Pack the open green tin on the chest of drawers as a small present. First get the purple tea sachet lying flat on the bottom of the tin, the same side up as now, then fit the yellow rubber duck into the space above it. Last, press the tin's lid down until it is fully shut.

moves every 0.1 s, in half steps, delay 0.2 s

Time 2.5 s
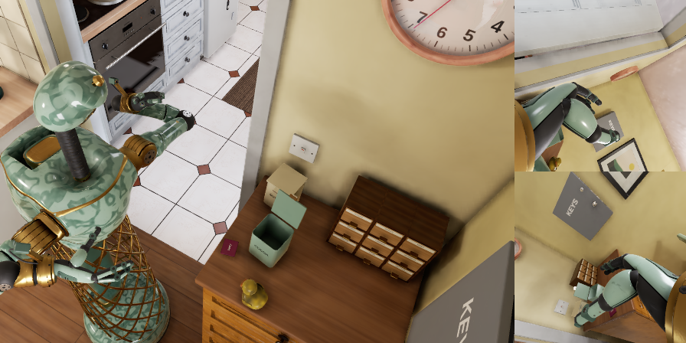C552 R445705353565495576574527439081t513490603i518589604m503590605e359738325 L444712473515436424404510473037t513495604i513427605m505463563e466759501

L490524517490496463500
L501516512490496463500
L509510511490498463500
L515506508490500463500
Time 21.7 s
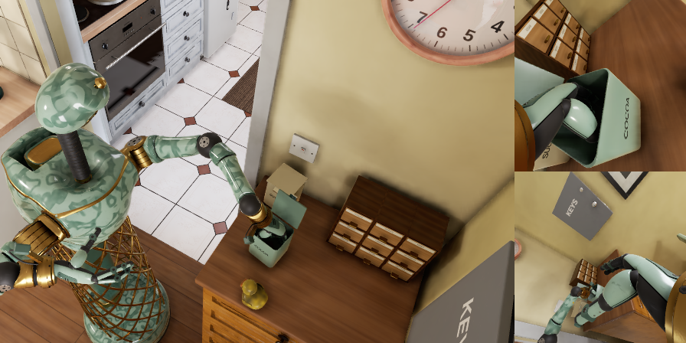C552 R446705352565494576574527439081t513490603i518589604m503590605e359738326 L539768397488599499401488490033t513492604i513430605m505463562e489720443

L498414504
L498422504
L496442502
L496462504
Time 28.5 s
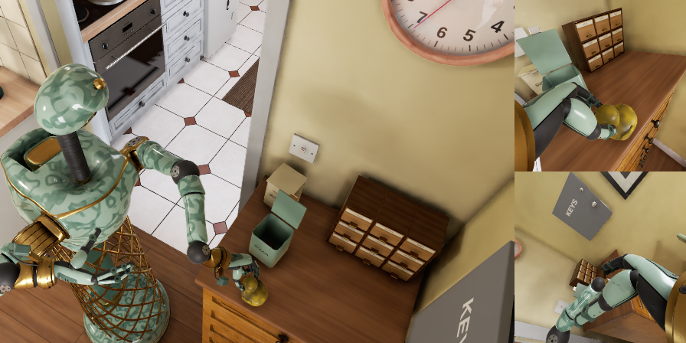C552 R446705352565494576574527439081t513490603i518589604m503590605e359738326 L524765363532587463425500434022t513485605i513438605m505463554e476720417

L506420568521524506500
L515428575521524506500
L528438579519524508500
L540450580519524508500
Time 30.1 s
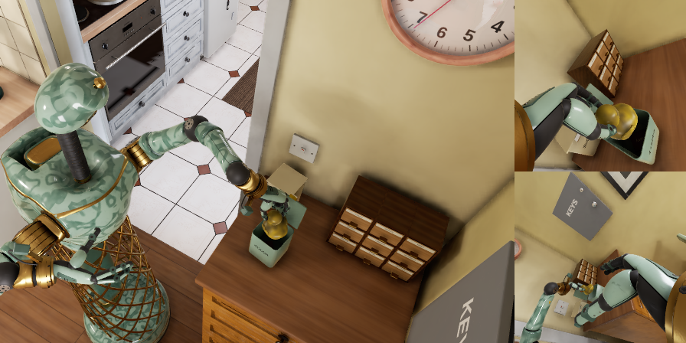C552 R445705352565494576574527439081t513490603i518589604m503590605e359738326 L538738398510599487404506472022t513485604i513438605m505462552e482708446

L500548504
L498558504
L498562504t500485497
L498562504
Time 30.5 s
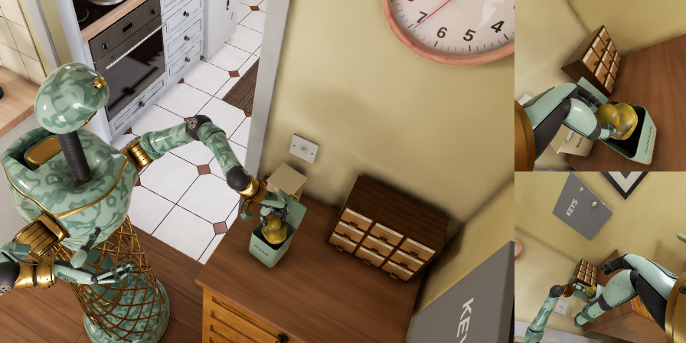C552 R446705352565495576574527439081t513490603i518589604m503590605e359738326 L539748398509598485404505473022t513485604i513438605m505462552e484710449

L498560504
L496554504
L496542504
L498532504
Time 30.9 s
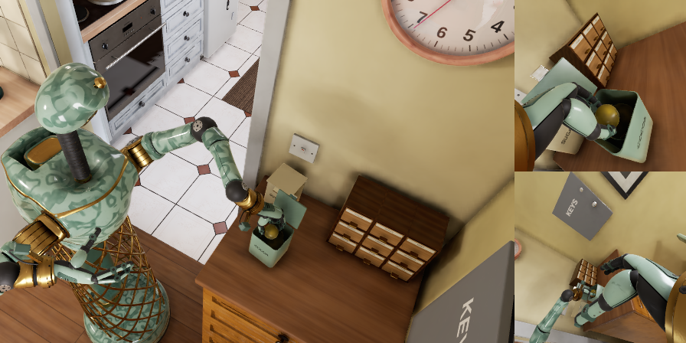C552 R446705352565495576574527439081t513490603i518589604m503590605e359738326 L539759398509598485404505473022t512485604i513438605m505462552e486713450

L498524504
L498520504t500489498i501511498
L498512502t500496500i500504500
Lt500501500i500499500
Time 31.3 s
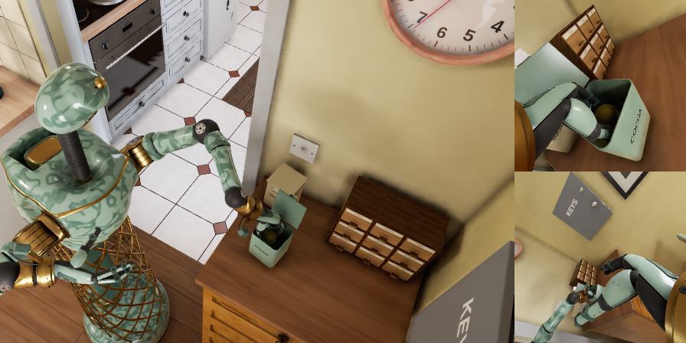C552 R446705352565494576574527439081t513490603i518589604m503590605e359738326 L539766399509598485404505473022t512485604i513438605m505462552e487715450

Lt500502500i500498500
Lt500503500i500497500
Lt500504500i500496500
Lt500504500i500495500m500501504
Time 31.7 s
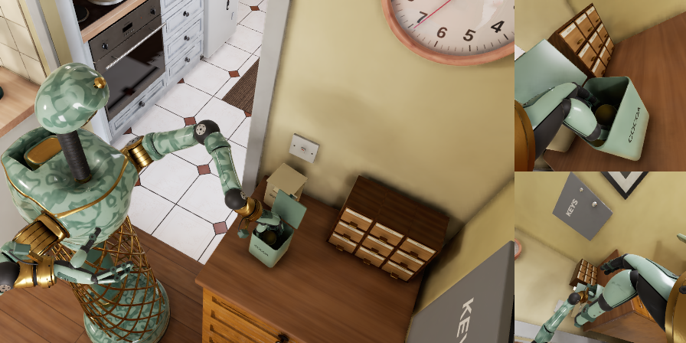C552 R446705352565494576574527439081t513490603i518589604m503590605e359738326 L539767398509598485404505473026t512487605i512435605m505462552e488715450

Lt501503500m500502506
Lt501501500i500498500m500501507
Lm500500506
Lm500500504
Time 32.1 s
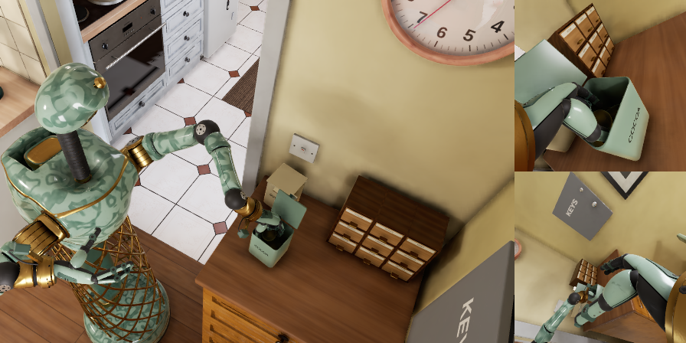C552 R446705352565494576574527439081t513490603i518589604m503590605e359738326 L539767398509598485404505473031t512491605i512431605m505464557e488715450

Lm500500503
hold
hold
L498484504
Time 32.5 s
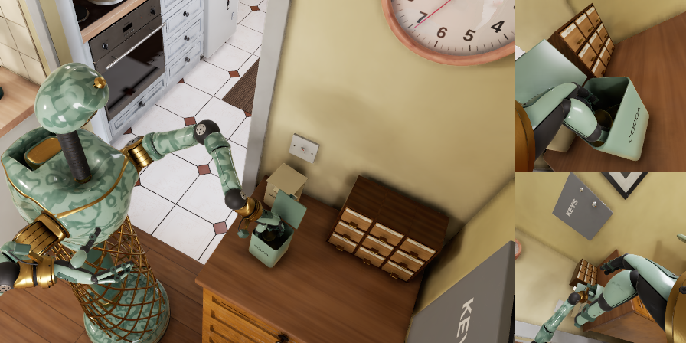C552 R446705352565494576574527439081t513490603i518589604m503590605e359738326 L539767398509598485404505473031t513491605i512431605m505464562e488715450

L498464504
L498442504
L496426504498500498500t500501500i500499500
L497414506487500493500
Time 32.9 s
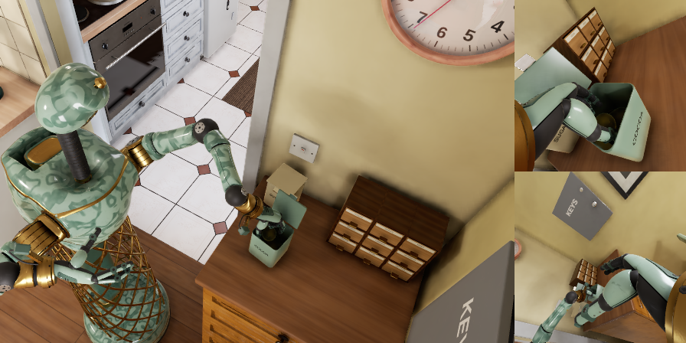C552 R446705352565494576574527439081t513490603i518589604m503590605e359738326 L539760398509598485404505473031t513491605i512431605m505464562e486713450

L499408512475500491500
L503406526471502489500
L507408539468502488500
L518420552468500488500
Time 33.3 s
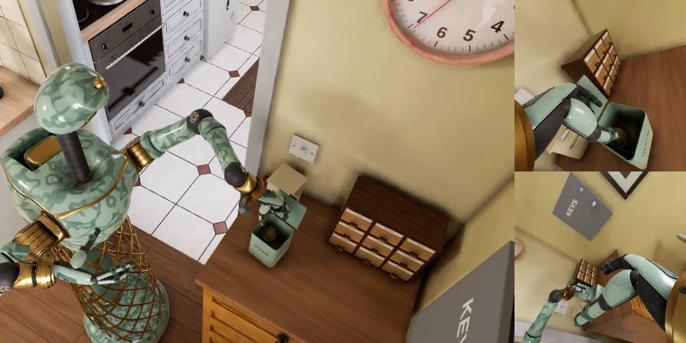C552 R445705352565494576574527439081t513490603i518589604m503590605e359738326 L539742399514595473404506472032t513491605i512430605m505464562e484709454

L528440563470500487500
L531482557477502491500
L527520541483500494500
L515536520491500495500
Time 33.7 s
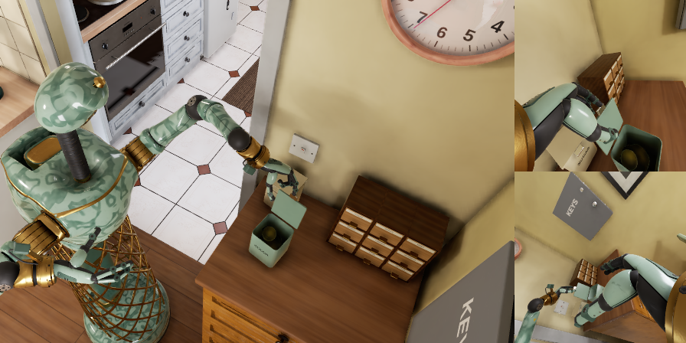C552 R445705353565495576574527439081t513490603i518589604m503590605e359738326 L544727411522584450404508472032t513491605i512430605m505464562e481711470

L500534504
L494520499500500500500
hold
hold
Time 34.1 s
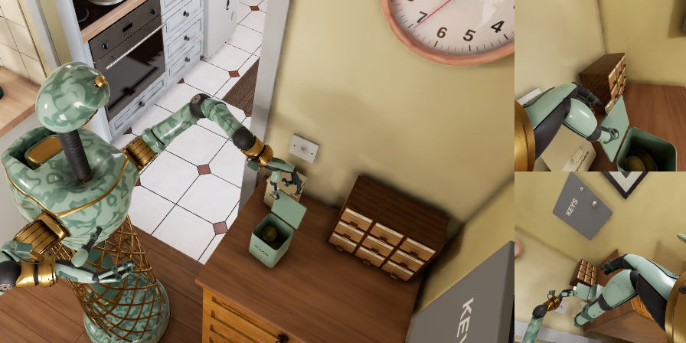C552 R446705353565495576574527439081t513490603i518589604m503590605e359738326 L547733414523582447404509472032t513491605i512430605m505464562e482715475

hold
hold
hold
L486500488
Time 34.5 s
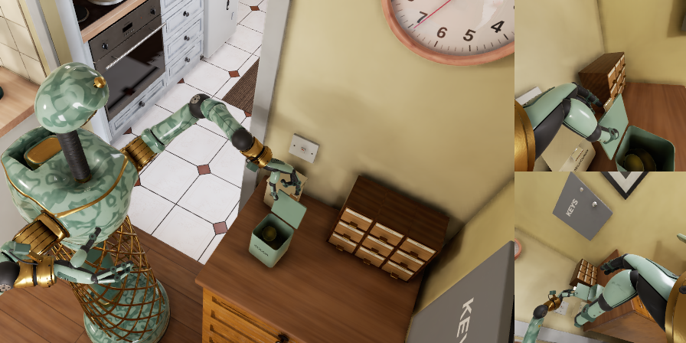C552 R446705352565494576574527439081t513490603i518589604m503590605e359738326 L546733413523582447404509472032t513491605i512430605m505464562e482715475

L472498471
L461498458
L456502451
L453512447
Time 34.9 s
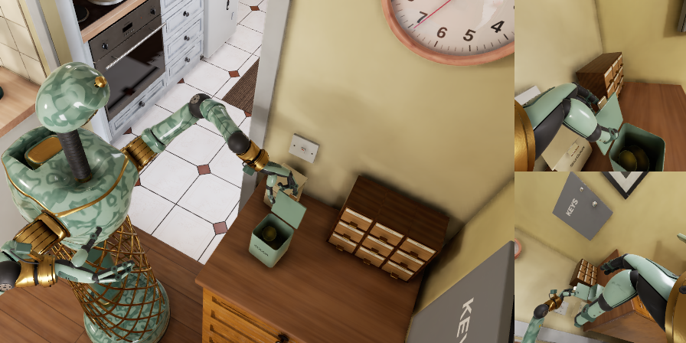C552 R446705353565495576574527439081t513490603i518589604m503590605e359738326 L542733408523582447405509471032t513491605i512430605m505464562e482713472

L456522451
L461534456
L465544462
L470554469
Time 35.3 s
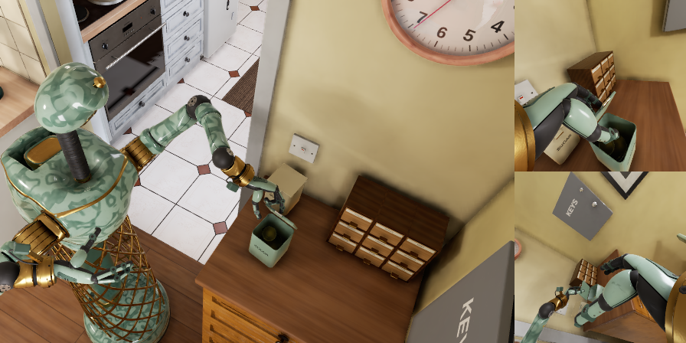C552 R445705352565494576574527439081t513490603i518589604m503590605e359738326 L534737398524582448405509471032t513492605i512430605m505464562e481710468

L477558479
L484552488
L491544495
L496532500
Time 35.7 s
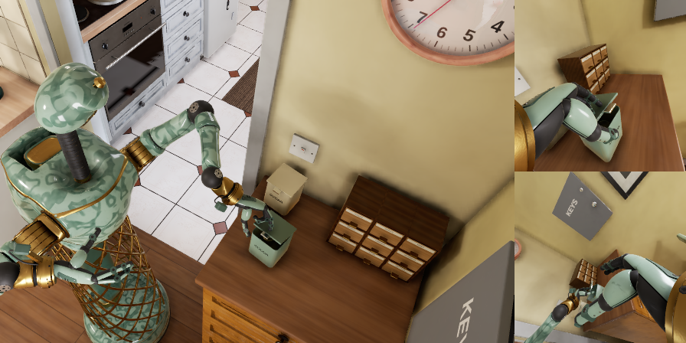C552 R446705352565494576574527439081t513490603i518589604m503590605e359738326 L528748391524582447405509471032t513492605i512430605m505464562e483710463

L496522502
L498518504
L500520504i500501500
L502516504i499502500
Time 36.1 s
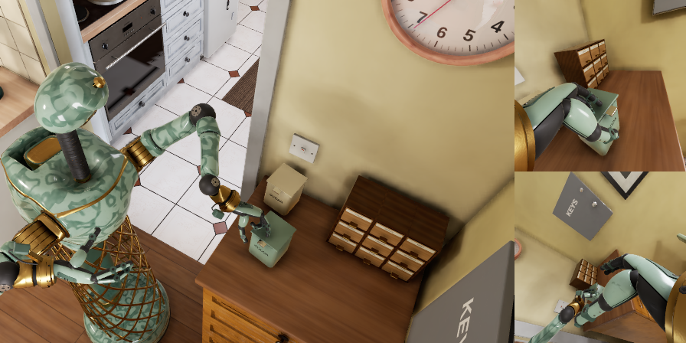C552 R445704352565494576574527439081t513490603i518589604m503590605e359738326 L527754390524581447405510472033t513492605i514428605m505464562e484711461

Li498503500
Li498504500
Li497505500
L504510502
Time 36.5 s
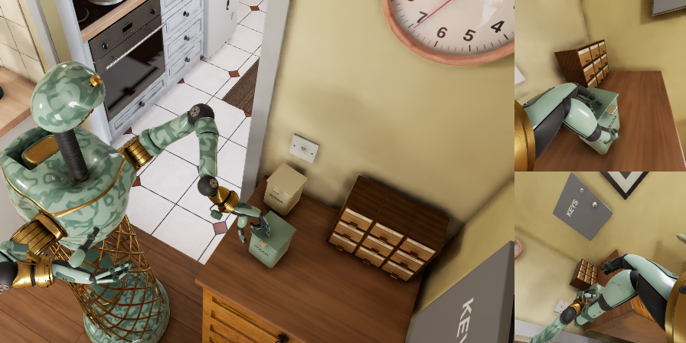C552 R445705352565494576574527439081t513490603i518589604m503590605e359738325 L527755390525581447405511472033t512492605i515427605m505464562e485712461

L504496502i497505500
L501478506i497505500
L490452519
L474432537t500504500i500495500
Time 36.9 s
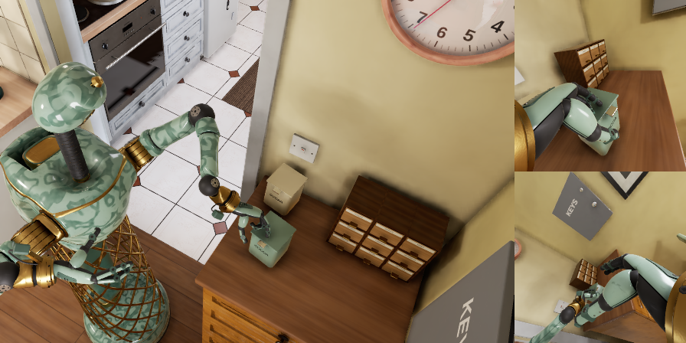C552 R446705352565495576574527439081t513490603i518589604m503590605e359738325 L527754390524582448405510472032t512492605i512431605m505464562e485711461

L460436553t500512500i501485500
L457450560t500512500i501485500
L467468548
L482482532e499512524
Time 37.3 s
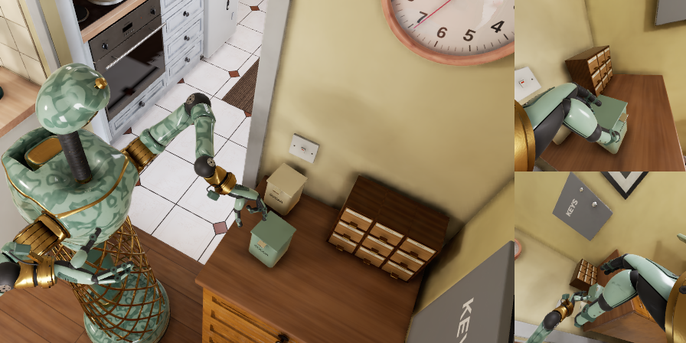C552 R445704352565494576574527439081t513490603i518589604m503590605e359738326 L522741398523582447405509472042t512498605i512423606m505464562e480708469

L496494517
L501500506
hold
hold
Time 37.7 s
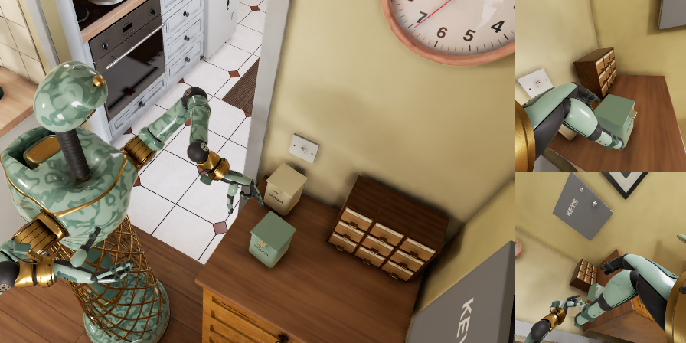C552 R446705352565495576574527439081t513490603i518589604m503590605e359738326 L519738404523582447404509472051t512504605i512417605m505464562e478710476

hold
hold
L498498502
L498498502
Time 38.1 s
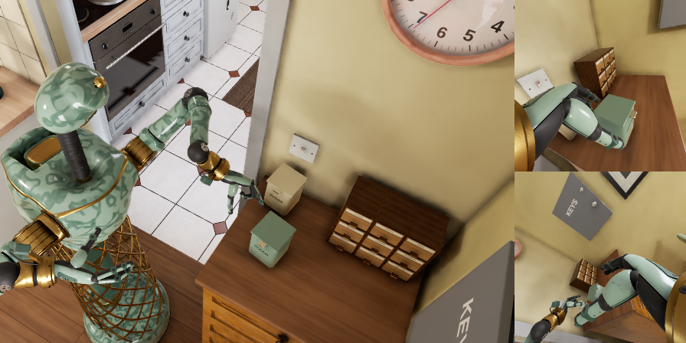C552 R446705352565494576574527439081t513490603i518589604m503590605e359738326 L518738404523582447404509472051t512504605i512417605m505464562e478710476

hold
hold
hold
hold
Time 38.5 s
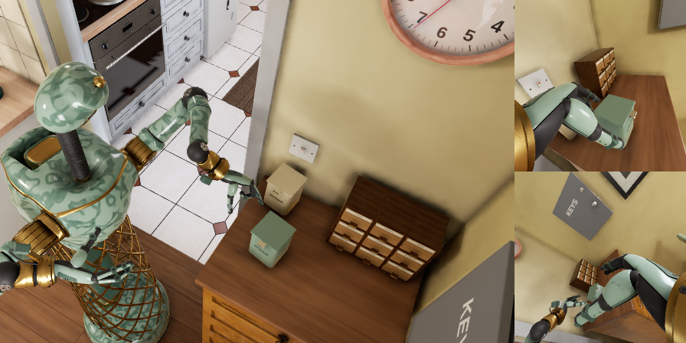C552 R446705352565495576574527439081t513490603i518589604m503590605e359738326 L518737404523582447404509472051t512504605i512417605m505464562e478710476

hold
L498500502
hold
hold
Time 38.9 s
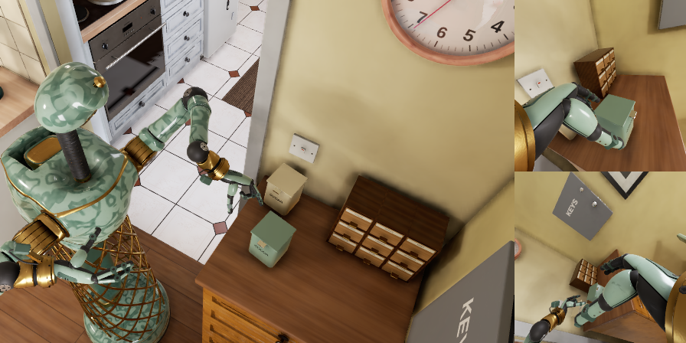C552 R446705352565495576574527439081t513490603i518589604m503590605e359738326 L518737404523582447404509472051t512504605i512417605m505464562e478710476

hold
hold
hold
hold
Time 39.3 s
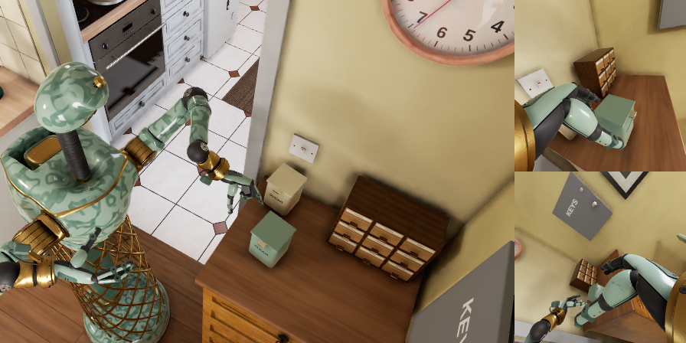C552 R446705352565495576574527439081t513490603i518589604m503590605e359738326 L518737404523582447404509472051t512504605i512417605m505464562e478710476

hold
hold
hold
hold
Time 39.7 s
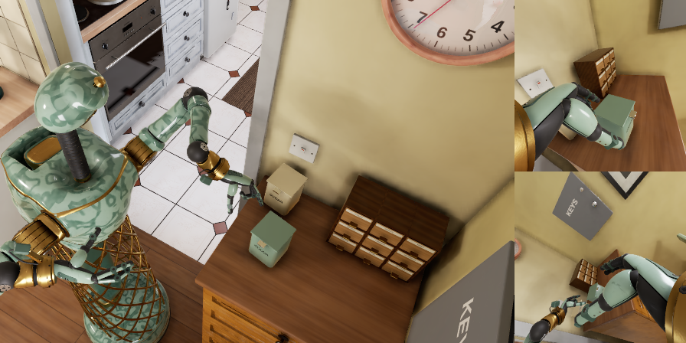C552 R446705352565495576574527439081t513490603i518589604m503590605e359738326 L518737404523582447404509472051t512504605i512417605m505464562e478710476

hold
hold
hold
hold
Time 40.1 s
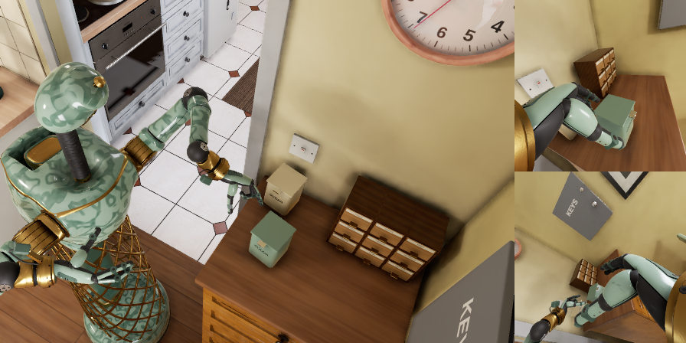C552 R446705352565495576574527439081t513490603i518589604m503590605e359738326 L518737404523582447404509472051t512504605i512417605m505464562e478710476

done
